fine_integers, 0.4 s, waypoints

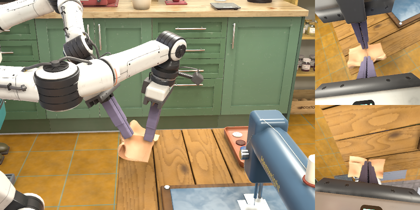R 549 -186 838, -19 9 -98, -45 -90 0, 2. L 491 -161 840, 45 -23 -87, -45 -89 1, 2. Camera 389 -1086 1325, 18 90 -40, 98 -20 0
54851,-18578,83823,-29949,7035,3205,200,49110,-16103,83964,28408,-6679,7603,178

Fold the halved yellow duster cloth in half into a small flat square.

55738,-15309,88977,-29409,6161,2904,78,49887,-13097,89190,29278,-6620,8114,15
